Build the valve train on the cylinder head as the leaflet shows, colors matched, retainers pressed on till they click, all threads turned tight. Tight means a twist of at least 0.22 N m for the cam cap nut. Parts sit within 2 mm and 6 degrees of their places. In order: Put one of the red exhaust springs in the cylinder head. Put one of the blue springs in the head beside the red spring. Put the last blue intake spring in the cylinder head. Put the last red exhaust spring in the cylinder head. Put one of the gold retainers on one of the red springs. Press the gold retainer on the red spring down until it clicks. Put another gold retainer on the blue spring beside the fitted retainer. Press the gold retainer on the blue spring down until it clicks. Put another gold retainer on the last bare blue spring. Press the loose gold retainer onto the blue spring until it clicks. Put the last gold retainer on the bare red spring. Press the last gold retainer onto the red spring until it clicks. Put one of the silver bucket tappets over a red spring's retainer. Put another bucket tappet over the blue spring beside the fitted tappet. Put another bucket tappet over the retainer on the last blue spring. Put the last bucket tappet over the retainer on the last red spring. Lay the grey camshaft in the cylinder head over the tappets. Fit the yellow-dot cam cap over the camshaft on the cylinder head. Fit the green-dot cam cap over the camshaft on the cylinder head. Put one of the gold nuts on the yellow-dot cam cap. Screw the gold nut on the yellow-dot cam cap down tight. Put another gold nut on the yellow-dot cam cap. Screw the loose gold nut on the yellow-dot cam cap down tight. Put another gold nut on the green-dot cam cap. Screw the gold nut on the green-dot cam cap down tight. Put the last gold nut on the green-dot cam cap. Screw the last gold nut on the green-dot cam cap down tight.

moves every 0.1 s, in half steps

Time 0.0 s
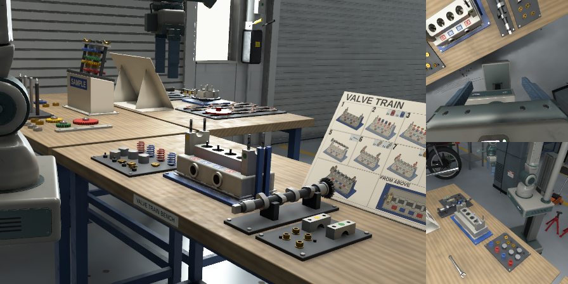C513 R474530526500600499529499404110e390450509

hold
B505500502
B518500507
B530500512
B533500514
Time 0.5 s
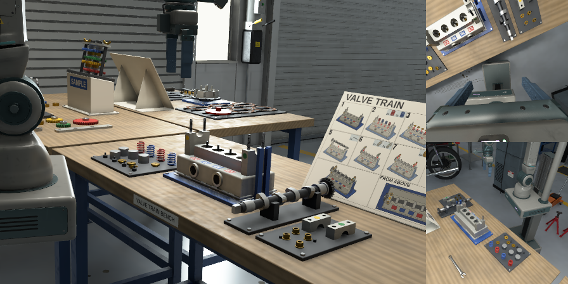C513 R482530531500600499531499405110e396450511

B524500511
hold
hold
hold
hold
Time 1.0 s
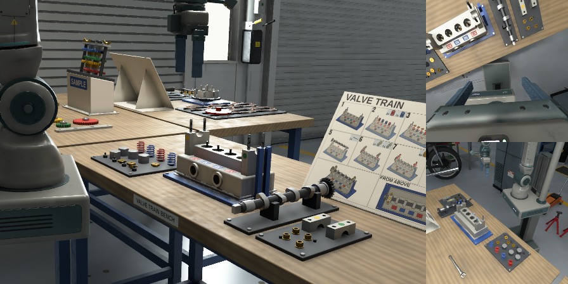C513 R486530534500600499533499405110e402450513

hold
hold
R496506517500492500460
R492514536500484500460
R488520555500476500460
